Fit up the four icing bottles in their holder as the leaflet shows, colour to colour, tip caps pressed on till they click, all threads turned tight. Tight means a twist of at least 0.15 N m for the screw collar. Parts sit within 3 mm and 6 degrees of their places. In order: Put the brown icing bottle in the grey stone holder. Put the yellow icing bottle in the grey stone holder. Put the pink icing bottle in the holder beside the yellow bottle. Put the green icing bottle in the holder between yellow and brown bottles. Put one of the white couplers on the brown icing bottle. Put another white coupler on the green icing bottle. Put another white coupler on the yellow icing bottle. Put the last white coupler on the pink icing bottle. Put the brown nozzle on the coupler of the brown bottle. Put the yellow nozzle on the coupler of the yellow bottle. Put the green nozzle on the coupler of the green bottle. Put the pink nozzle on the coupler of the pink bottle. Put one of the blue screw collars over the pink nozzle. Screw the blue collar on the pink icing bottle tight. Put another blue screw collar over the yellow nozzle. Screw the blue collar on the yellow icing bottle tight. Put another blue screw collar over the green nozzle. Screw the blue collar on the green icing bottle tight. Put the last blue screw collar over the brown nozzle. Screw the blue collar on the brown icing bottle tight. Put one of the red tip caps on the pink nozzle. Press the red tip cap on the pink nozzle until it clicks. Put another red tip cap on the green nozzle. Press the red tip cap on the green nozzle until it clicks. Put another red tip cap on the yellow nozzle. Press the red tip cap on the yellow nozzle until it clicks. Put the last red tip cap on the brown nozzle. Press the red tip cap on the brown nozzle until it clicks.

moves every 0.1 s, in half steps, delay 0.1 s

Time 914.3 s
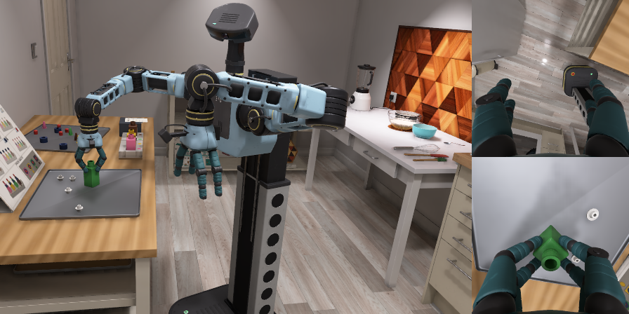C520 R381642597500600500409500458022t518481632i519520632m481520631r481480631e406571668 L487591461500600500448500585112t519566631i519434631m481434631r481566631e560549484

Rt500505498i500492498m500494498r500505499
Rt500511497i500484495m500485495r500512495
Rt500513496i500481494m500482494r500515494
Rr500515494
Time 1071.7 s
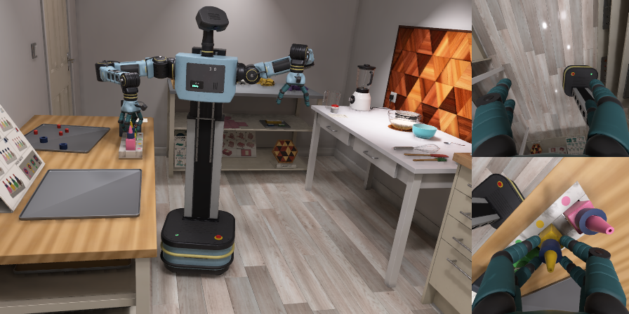C520 R392633698500600502461502408027t519478631i519522631m481522631r481478631e347580759 L574591705500600500400500500112t519566631i519434631m481434631r481566631e592551778

R499498502500352500500
R499500502500352500500
R499500502500352500500
R501498503500350500500
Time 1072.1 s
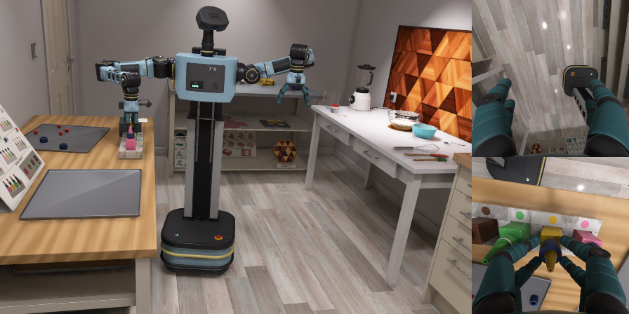C520 R392633698499600501543502410027t519478631i519522631m481522631r481478631e347580758 L574591705500600500400500500112t519566631i519434631m481434631r481566631e592551778

R501498503500350500500e501494498
R499498502500352500500
R499500502500352500500
R499500502500352500500
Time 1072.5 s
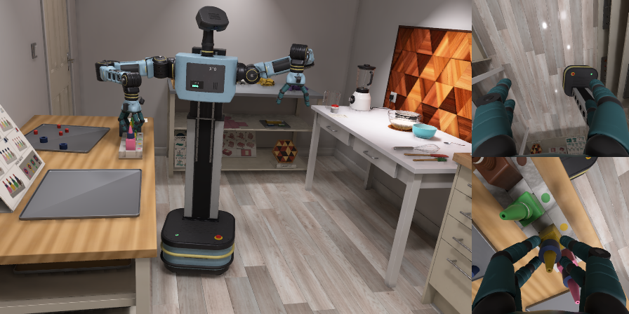C520 R393633698498600500596502473027t519478631i519522631m481522631r481478631e347580759 L574591705500600500400500500112t519566631i519434631m481434631r481566631e592551778

R499500502500352500500
R499498502500352500500
R499498502500350500500
R499498502500350500500
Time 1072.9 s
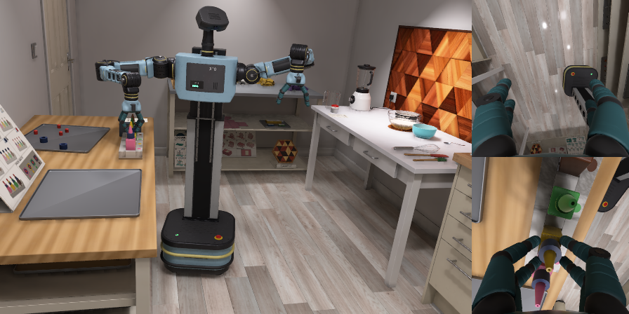C520 R393633698499600499585501553027t519478631i519522631m481522631r481478631e347580759 L574591705500600500400500500112t519566631i519434631m481434631r481566631e592551778

R499498502500350500500e497494503
R499498502498352499500
R499498502498352499500
R499500502498360499500
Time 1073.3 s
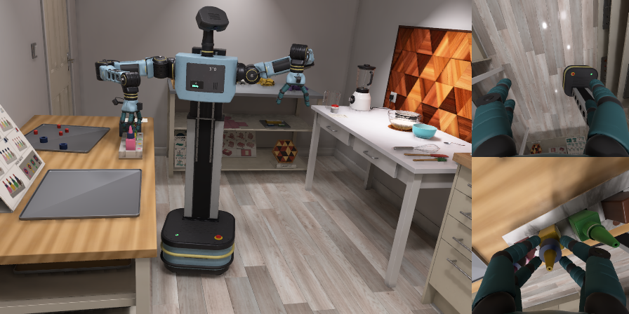C520 R393633698501600499516501599027t519478631i519522631m481522631r481478631e346579760 L574591705500600500400500500112t519566631i519434631m481434631r481566631e592551778

R499500502500398500500
R499500502500444500500
hold
hold
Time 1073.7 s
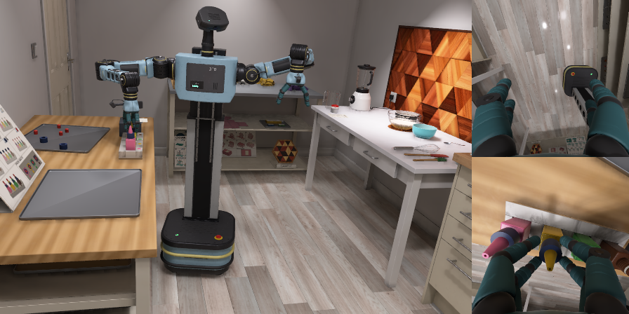C520 R393633698501600499454501589027t519478631i519522631m481522631r481478631e346579760 L574591705500600500400500500112t519566631i519434631m481434631r481566631e592551778

hold
hold
R499498502500502500500t499510501i500494500m500494500r500506500
R499498502500508500500t499510501
R499500502500526500500t500505500i500494500m500494500r500506500
